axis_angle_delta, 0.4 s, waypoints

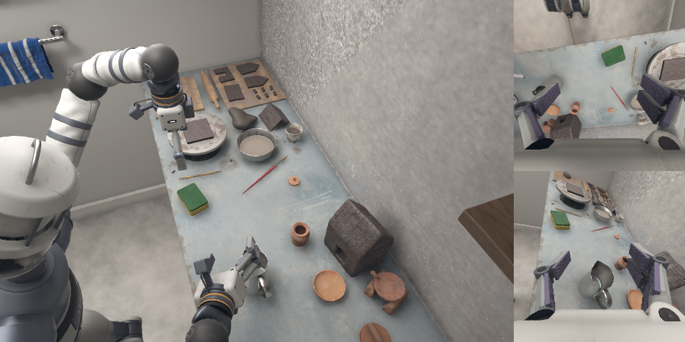R 449 -4 193, 30 86 -41, 91 -11 41, 93. L 373 238 296, 0 0 -100, 0 100 0, 120. Camera 424 -389 907, 14 64 -75, 98 -21 0

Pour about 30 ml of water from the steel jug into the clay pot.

right position: 1.7 0.9 -1.3; rotation: 0.37 0.31 -0.88 16.7
left position: 0.0 0.0 0.0
